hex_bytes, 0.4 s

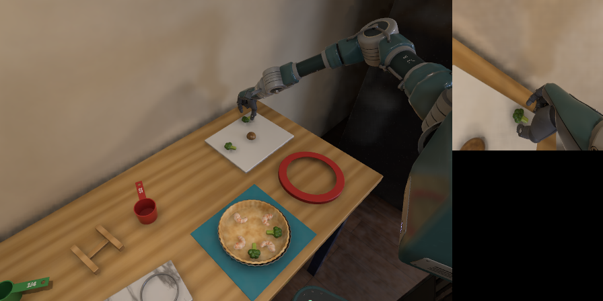R 83 737 921, 0 100 -1, -65 1 76, 28, tips 15 17 125, 15 77 126, 6 43 75, -10 40 66, -22 40 59. Base. Camera 1603, 0 72 70, 100 0 0

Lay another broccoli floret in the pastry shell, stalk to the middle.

80880C8EE800803812DAA80184B8008027A5800800800800800800800800800800800800800
